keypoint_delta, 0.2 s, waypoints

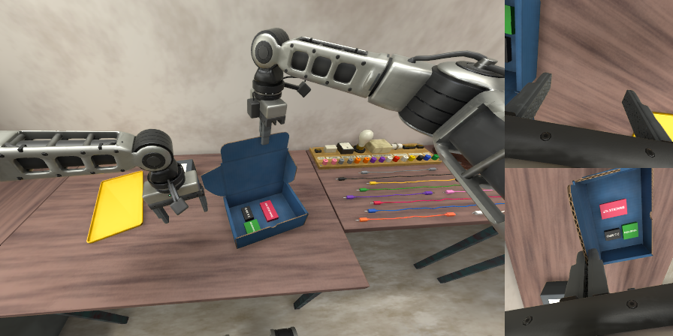R 33 267 397, -1 100 2, 34 2 -94, 2. L -179 397 244, 0 100 0, -94 0 -34, 90. Base. Camera 541, 0 69 72, 100 0 0

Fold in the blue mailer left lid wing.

R501506500500500496496500505 L469491543500500499500502500 B500500500
